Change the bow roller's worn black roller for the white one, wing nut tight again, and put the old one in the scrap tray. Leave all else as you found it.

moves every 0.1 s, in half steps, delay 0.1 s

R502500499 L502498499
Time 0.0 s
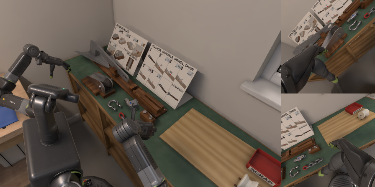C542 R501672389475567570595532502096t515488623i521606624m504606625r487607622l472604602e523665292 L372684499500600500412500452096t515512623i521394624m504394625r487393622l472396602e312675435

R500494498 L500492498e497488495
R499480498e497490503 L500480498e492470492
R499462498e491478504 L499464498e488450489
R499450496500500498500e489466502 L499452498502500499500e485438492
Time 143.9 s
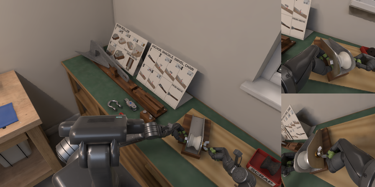C542 R588714379425541552564526572000t521544580i517549625m506543575r490540566l478539560e591685259 L561709395571564471462500407010t515470624i515436626m507454563r489457555l478458550e445713382

R495452497
R501454513
R507462529i500501500
R511476538
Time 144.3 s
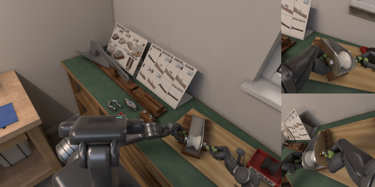C542 R587706379425541551564526573000t521544580i517549625m506543575r490540566l478539560e593682260 L561709395571564471462500407010t515470624i515436626m507454563r489457555l478458550e445713382

R515494541 Lt500486496i502513496
R513510540
R509528531
R505538520i499505501
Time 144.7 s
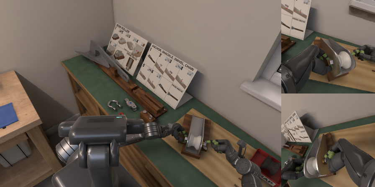C542 R590706387424541551563526573000t521544580i518546624m506543575r490540566l478539560e592683269 L561709395571564471462500407010t515470624i515436626m507454563r489457555l478458550e445713382

R500544502
R495542486i499505502
R488532472
R484520463i499505501
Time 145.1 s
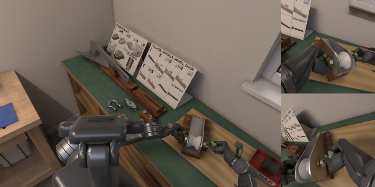C542 R590714387425541551564526573000t521544580i517549625m506543575r490540566l478539560e590687268 L561709395571564471462500407010t515470624i515436626m507454563r489457555l478458550e445713382

R481502458e507496454
R483486459i499503501
R487470468i500499500
R491458479
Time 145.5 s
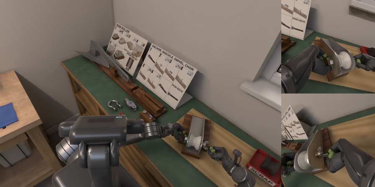C542 R587714379425541552564526572000t521544580i516556627m506543575r490540566l478539560e591685259 L561709395571564471462500407010t515470624i515436626m507454563r489457555l478458550e445713382

R495452497i500496499
R502452511i500496499
R508460527i500495499
R511472538
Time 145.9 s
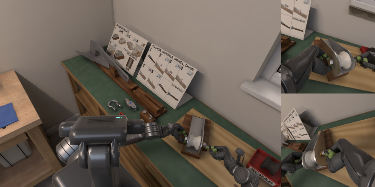C542 R587706379425541551564526572000t521544580i516554626m506543574r490540566l478539560e593682260 L561709395571564471462500407010t515470624i515436626m507454563r489457555l478458550e445713382

R512488542i501495498 Lt500484495i502515496
R512496544i501495499 Lt501481493i503518494
R507508539i500497499 Lt501478492i504522492
R501520531 Lt501478491i505526490
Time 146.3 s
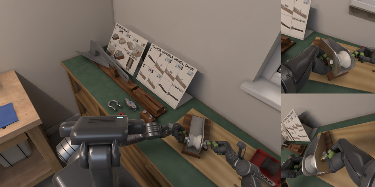C542 R591707386424542551563527572000t521544580i518544623m506543574r490540566l478539560e592683268 L561709395571564472463500407008t515468624i515434626m507454563r489457555l478458550e445713382

R495530513i499503501 Lt501476490i505529488
R488538497i499506503 Lt501473488i505532486
R482536479i498508503 Lt500472488
R482524465i499505502e500508465
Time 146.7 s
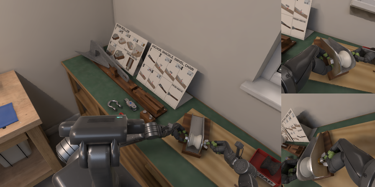C542 R590714388424541551563526573000t521544580i518544623m506543574r490540566l478539560e590687268 L561709395571564472463500407008t517468624i517435626m507454563r489457555l478458550e445713382

R484504457e507496454
R484490457 Li505530487
R485472468
R489460479 Lt501473489i505530488
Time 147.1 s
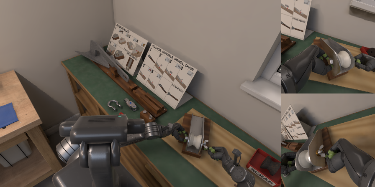C542 R587714380425541552564526572000t521544580i517548624m506543574r490540566l478539560e591685259 L561709395571564472463500407008t516468624i517435626m507454563r489457555l478458550e445713382

R495454495i500498500
R502454509i500499500
R506462526 Lt500475489i505529488
R511472538
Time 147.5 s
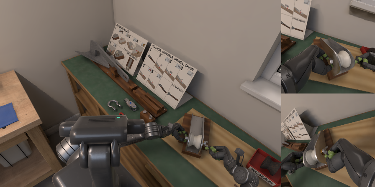C542 R587706379425541551564526573000t521544580i517547624m506543574r490540566l478539560e593682260 L561709395571564471463500407008t516467624i515435626m507454563r489457555l478458550e446713382

R513490540 Lt500476491i505528489
R513508540
R509526531 L500496498t499476490i503529488
R505538520i499505502
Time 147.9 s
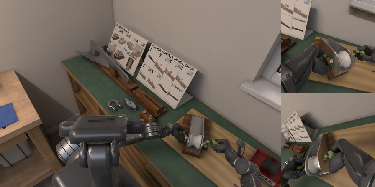C542 R589705386425541551564526573000t521544580i518544623m506543574r490540566l478539560e593682267 L561709395571564471463500407008t517467624i515435626m507454563r489457555l478458550e446713382

R500544502 L502498499
R494544490i499506502 L504496499
R493530488i499506502 L505494497
R496514491i499505501 Lt499472489i502529488
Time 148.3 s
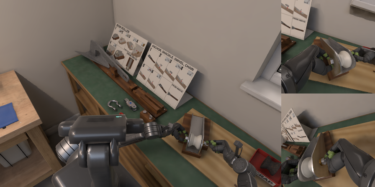C542 R590713388425541551564526573000t521544580i517548625m506543574r490540566l478539560e590686269 L561710396571565472463500407009t517469624i518436626m507454563r489457555l478458550e446713382

Lt499471488i502529487
hold
Lt501471488
R498502493 Lt501472488
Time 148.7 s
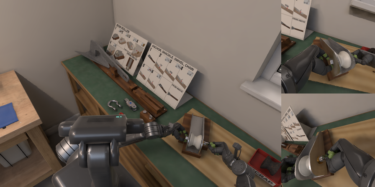C542 R590714388425541551564526573000t521544580i517549625m506543574r490540566l478539560e590686269 L562709396571564472463500407009t516469624i516436626m507454563r489457555l478458550e446713382

R495504488 L502498499
R494506482
R493506480 L502496500
R493504480 Lt501470488
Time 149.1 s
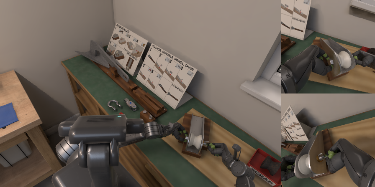C542 R589715386425541551564526573000t521544580i517549625m506543574r490540566l478539560e590687267 L562709396571564471463500407009t516469624i516437625m507454563r489457555l478458550e446713382

R493498480e505494479
R493494480 L502496499
R493492480
R490490481
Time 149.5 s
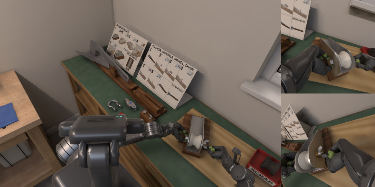C542 R588715383425541551564526572000t521544580i517550625m506543574r490540566l478539560e590686263 L562709396571564471463500407009t515470624i516437625m507454563r489457555l478458550e446713382

R492488482
R493488486
Ri500501500
hold
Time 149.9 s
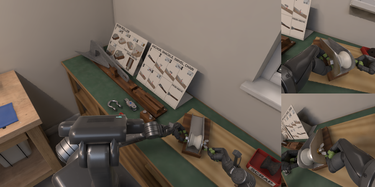C542 R586714379425541551564526573000t521544580i517550625m506543574r490540566l478539560e591686259 L562709396571565471463500407009t515470624i516437625m507454563r489457555l478458550e446713382

hold
R498486493 L501496496
R495476488 L500496492e499498504
R498466491 L498496489
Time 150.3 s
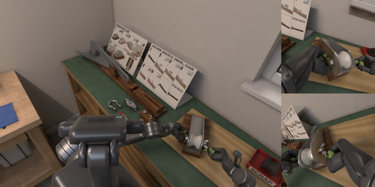C542 R586713378425541551564526573000t521544580i517548624m506543574r490540566l478539560e592685258 L562709396571564472463500407009t515470624i516437625m507454563r489457555l478458550e446713382

R500464500 L498496489
R503466511i500502501 L498498489t502472488
R504472517
R503484513i500501500
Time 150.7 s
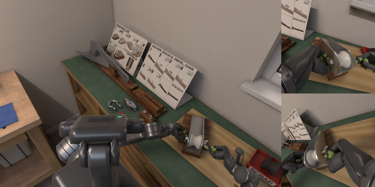C542 R586706380425541551564526573000t521544580i517548624m506543574r490540566l478539560e593682260 L562709395571564472463500407008t516468624i516435626m507454563r489457555l478458550e446713382

hold
R499498498
Ri500499500
Ri500498499
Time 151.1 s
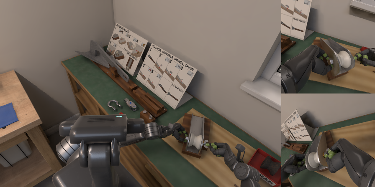C542 R587705381425541551564526573000t521544580i517548624m506543574r490540566l478539560e593682260 L562709395571564472463501407008t516468624i516435626m507454563r489457555l478458550e446713382

Ri500499500
Ri500501500
R499498496i500501500
hold
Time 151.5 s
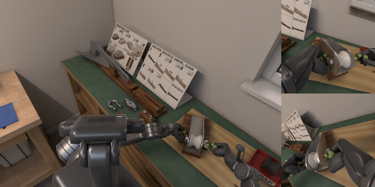C542 R587705381425541551564526573000t521544580i518546624m506543574r490540566l478539560e593682260 L562709395571564472463500407008t516468624i516435626m507454563r489457555l478458550e446713382

hold
hold
R512498493i500502501
R528498488
R544496488
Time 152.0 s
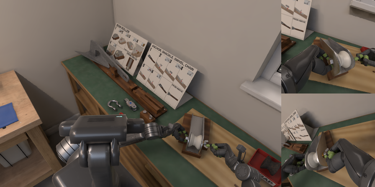C542 R590705379425541551564526573000t521544580i518546624m506543574r490540566l478539560e593682260 L562709395571564472463500407008t516468624i516435626m507454563r489457555l478458550e446713382

R549492491i499502501
R547492495
R537492499
R521494499
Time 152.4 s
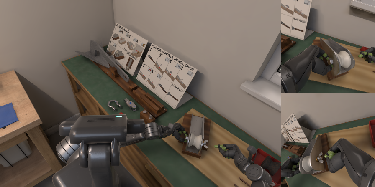C542 R599704379425541551564526573000t521544580i517547624m506543574r490540566l478539560e593681261 L562709395571564472463500407008t516468624i516435626m507454563r489457555l478458550e446713382

hold
hold
hold
R488512514
R478524530
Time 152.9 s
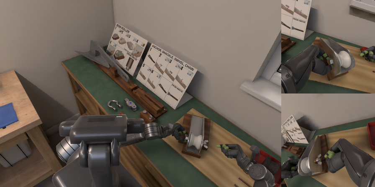C542 R600705379425541551564526573000t521544580i517547624m506543574r490540566l478539560e593682263 L562709395571564472463501407008t516468624i516435626m507454563r489457555l478458550e446713382

R468532539e489512536
R464528539e490510533
R460516529e492508523
R463506518e495506511
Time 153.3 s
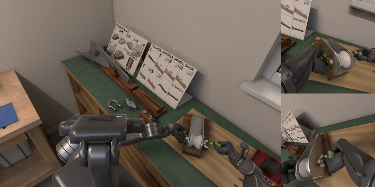C542 R593711387425541551563526573000t521544580i517547624m506543574r490540566l478539560e591684269 L561709395571564472463500407008t516468624i516435626m507454563r489457555l478458550e446713382

R478498507e499502504
R478498505e499502506
hold
Ri499503501
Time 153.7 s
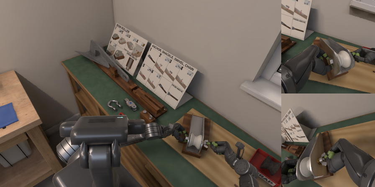C542 R591711387425541552564526572000t521543580i518544623m506543574r490540566l478539560e591684269 L561709395571565473464501407008t516467624i516435626m507454563r489457555l478458550e446713382

hold
R489502503i499506502
R487514501i499507502 L501498496
R488518499i499508503 L502498499
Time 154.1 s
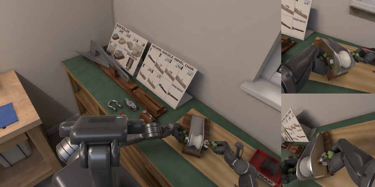C542 R590713388425541551564526573000t521543580i518545624m506543574r490540566l478539560e591685269 L562709395571564472463500407008t516468624i516435626m507454563r489457555l478458550e446713382

R494510499i499505502
L502498500
Ri500499500
Li505531487
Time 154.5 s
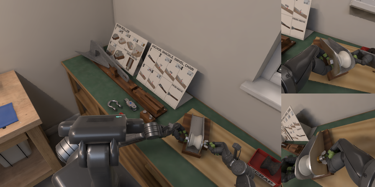C542 R589714388425541551564526573000t521544580i517550625m506543574r490540566l478539560e590686269 L562709396571564472463500407008t516469624i516436625m507454563r489457555l478458550e446712383

hold
L500498498
R499500498 Li505529488
R498502491 L500498498t502471488i506530487
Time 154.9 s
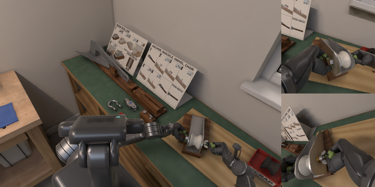C542 R589714388425541551564526573000t521544580i517547624m506543574r490540566l478539560e590686269 L562709396571564472463500407008t516469624i515436625m507454563r489457555l478458550e446712383

R496504485
R494504482 L502498500
R492504482
R492502482 L502498500
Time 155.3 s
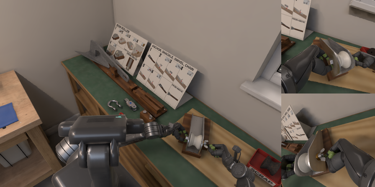C542 R588715384425541551564526573000t521544580i517547624m506543574r490540566l478539560e590687265 L562709396571564471462500407009t515469624i515436625m507454563r489457555l478458550e446712383

R492498482
R492494482
R492492482
R494490482
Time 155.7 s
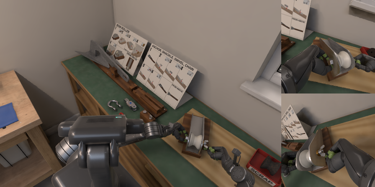C542 R587715381425541551564526573000t521544580i517547624m506543574r490540566l478539560e590687262 L562709396571564471462500407009t515469624i515437625m507454563r489457555l478458550e446712383

R496490485
R496492491
hold
hold
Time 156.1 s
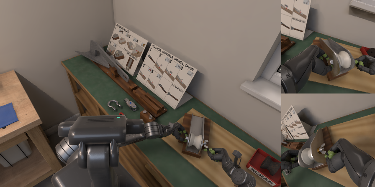C542 R586714379425541551564526573000t521544580i517547624m506543574r490540566l478539560e591686259 L562709396571564471462500407009t515469624i515437625m507454563r489457555l478458550e446712383

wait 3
R500500500
hold
R500498500 Lt501471488
R500498500
hold
hold
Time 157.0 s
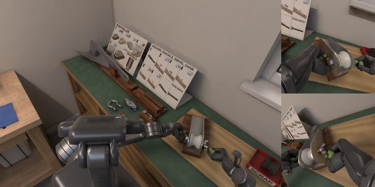C542 R586714379425541551564526573000t521544580i517547624m506543574r490540566l478539560e591686259 L562709396571564471462500407009t515469624i515437625m507454563r489457555l478458550e446712383

R498488493 L500498498
R497478489 L499498494
R498468491 L498498491
R500464502 L497498489
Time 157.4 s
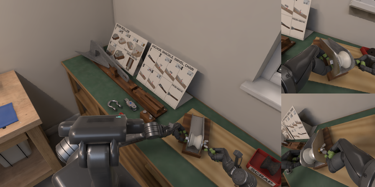C542 R586710378425541551564526573000t521544580i517547624m506543574r490540566l478539560e592684258 L562709395571564472463500407009t515469624i515436626m507454563r489457555l478458550e446712383

R503466511
R504472517 Lt502473489
R502482511
hold
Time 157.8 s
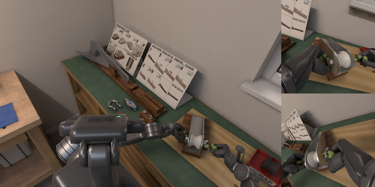C542 R587705381425541551564526573000t521544580i517547624m506543574r490540566l478539560e593682260 L562709395571564472463500407008t515468624i515436626m507454563r489457555l478458550e446713382

R499496498 Lt501474490i506530488
hold
hold
hold
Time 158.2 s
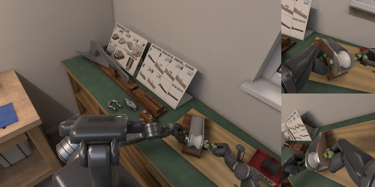C542 R587705381425541551564526573000t521544580i517547624m506543574r490540566l478539560e593682260 L562709395571564472463500407008t515468624i515435626m507454563r489457555l478458550e446713382

Lt500477491i505529488
hold
Lt500478492i505528489
hold
R499498496 Lt498477491
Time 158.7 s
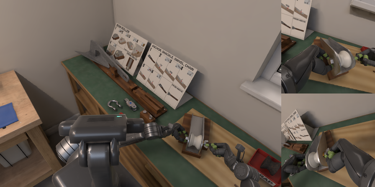C542 R587705381425541551564526573000t521544580i517547624m506543574r490540566l478539560e593682260 L562709395571564472463500407008t515468624i515435626m507454563r489457555l478458550e446713382

hold
hold
R512496493
R528496488 Lt501477491i505529488
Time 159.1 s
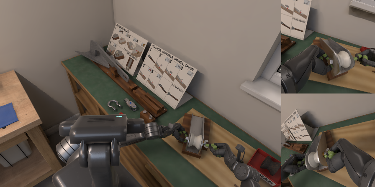C542 R588705380425541551564526573000t521544580i517547624m506543574r490540566l478539560e593682260 L562709395571564472463500407008t515468624i515435626m507454563r489457555l478458550e446713382

R544496488e504492501
R549494491e504492507
R548492495e503494511
R538492497e503496513
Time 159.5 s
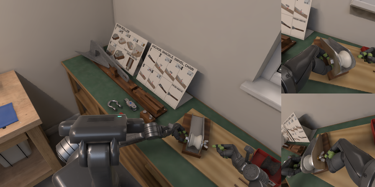C542 R597705379425541551564526573000t521544580i517547624m506543574r490540566l478539560e594681261 L561710395571565472464500407008t517468624i518435626m507454563r489457555l478458550e446713382

R523492499 Lt499476490i503530487
hold
hold
hold
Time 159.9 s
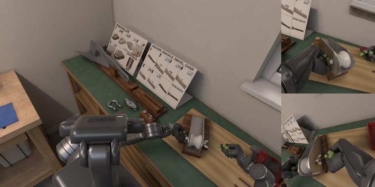C542 R600704379425541551564526573000t521544580i517547624m506543574r490540566l478539560e594680262 L562709395571564472463500407008t515467624i515435626m507454563r489457555l478458550e446713382

R486512513
R476526529
R468534539
R464528539
R460516529
